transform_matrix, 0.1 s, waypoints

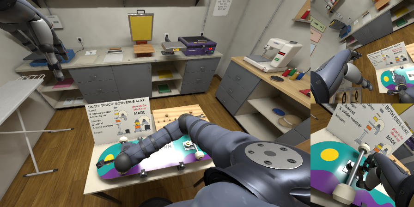R 424 -12 957, 0 0 -100, 96 -29 0, 16, tips 17 26 106, 17 69 108, 7 44 74, -10 40 66, -21 39 59. L 470 52 1504, 0 0 -100, -100 0 0, 96, tips 15 12 123, 21 -106 124, 4 -106 125, -13 -107 122, -28 -104 102. Base. Camera 125 -34 1629, 63 -33 -70, -46 -89 0
right matrix: 0.294 0.956 0.001 0.424 0.956 -0.294 -0.003 -0.012 -0.002 0.002 -1.000 0.957; gripper: 0.016; thumb: 0.017 0.026 0.106; index: 0.017 0.069 0.108; middle: 0.007 0.044 0.074; ring: -0.010 0.040 0.066; little: -0.021 0.039 0.059
left matrix: 0.002 -1.000 -0.002 0.470 -1.000 -0.002 -0.004 0.052 0.004 0.002 -1.000 1.504; gripper: 0.096; thumb: 0.015 0.012 0.123; index: 0.021 -0.106 0.124; middle: 0.004 -0.106 0.125; ring: -0.013 -0.107 0.122; little: -0.028 -0.104 0.102
base: 0.000 0.000 0.000

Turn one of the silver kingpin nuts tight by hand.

right matrix: 0.299 0.954 -0.001 0.420 0.954 -0.299 -0.002 -0.030 -0.002 0.000 -1.000 0.956; thumb: 0.017 0.025 0.107; middle: 0.007 0.044 0.073; ring: -0.010 0.040 0.065; little: -0.020 0.038 0.059
left matrix: 0.002 -1.000 -0.001 0.468 -1.000 -0.002 -0.001 0.049 0.001 0.001 -1.000 1.504
